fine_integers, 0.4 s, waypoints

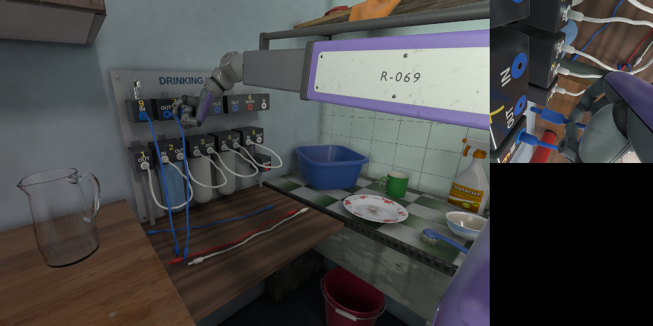R 802 141 394, 43 90 -9, -3 -9 -100, 0, tips 18 40 103, 19 55 104, 7 32 69, -8 28 63, -17 31 55. Base. Camera 128 370 462, 77 -56 -31, -60 -80 -3
80176,14086,39412,-16328,3640,-3503,0,1793,3966,10347,1920,5502,10424,686,3201,6871,-775,2837,6278,-1695,3098,5505,0,0,0

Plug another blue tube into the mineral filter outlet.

80164,14083,39414,-16332,3640,-3499,0,1906,5093,9721,2227,4277,9506,688,3289,6927,-766,2856,6147,-1670,3105,5618,0,-2,0
